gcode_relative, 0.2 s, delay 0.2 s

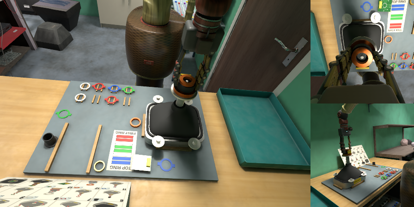R 620 179 1059, -1 0 -100, 13 -99 0, 57. Base. Camera 1040 96 1400, -66 -1 -75, -13 99 10

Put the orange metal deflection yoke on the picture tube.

G91 G1 X-0.4 Y-0.1 Z-28.4 A0.0 B0.0 C0.0 S48.6
